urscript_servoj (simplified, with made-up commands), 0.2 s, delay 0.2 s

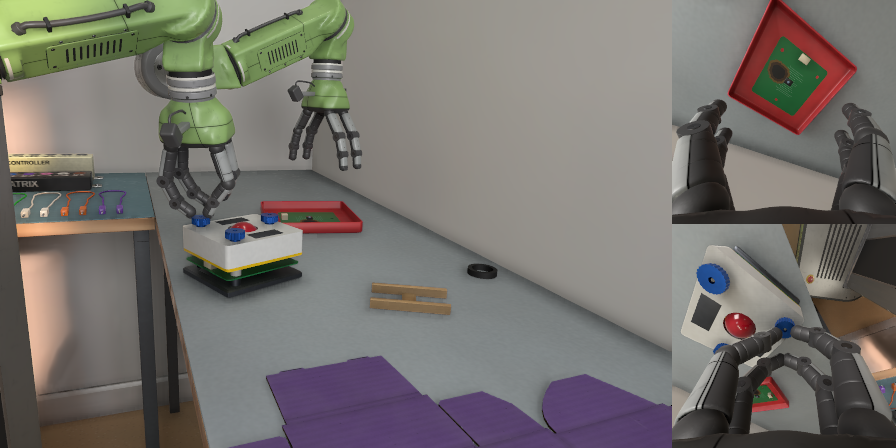R joints -50 -22 42 85 148 119 3, 289 107 100, -1 20 -98, -99 -14 -2, 8, tips 16 -9 146, 18 15 145, -18 4 145, -18 -5 145. L joints 42 4 11 100 65 -154 -8, 366 453 128, 0 0 -100, -85 53 0, 126, tips 18 73 147, 18 -73 147, -18 -73 147, -18 73 147. Torso joints 776. Base. Camera 632 -545 270, -22 94 -26, 97 24 4
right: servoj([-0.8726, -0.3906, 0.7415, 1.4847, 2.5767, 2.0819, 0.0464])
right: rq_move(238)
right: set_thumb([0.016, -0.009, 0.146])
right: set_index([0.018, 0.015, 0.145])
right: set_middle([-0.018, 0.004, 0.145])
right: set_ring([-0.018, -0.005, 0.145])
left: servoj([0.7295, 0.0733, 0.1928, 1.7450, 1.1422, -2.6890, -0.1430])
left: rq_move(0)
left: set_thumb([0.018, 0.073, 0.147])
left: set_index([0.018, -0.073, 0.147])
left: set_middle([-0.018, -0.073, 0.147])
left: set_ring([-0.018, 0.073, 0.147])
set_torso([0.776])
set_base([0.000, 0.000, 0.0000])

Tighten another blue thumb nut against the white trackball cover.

right: servoj([-0.9079, -0.3859, 0.6524, 1.5430, 2.5640, 1.9703, 0.5995])
right: rq_move(255)
right: set_thumb([0.018, 0.028, 0.119])
right: set_index([0.018, -0.036, 0.105])
right: set_middle([-0.018, -0.040, 0.103])
right: set_ring([-0.018, 0.040, 0.103])
left: servoj([0.7293, 0.0767, 0.1946, 1.7400, 1.1455, -2.6930, -0.1394])
left: set_index([0.018, -0.072, 0.147])
left: set_middle([-0.018, -0.072, 0.147])
set_torso([0.774])
set_base([0.000, 0.000, 0.0003])
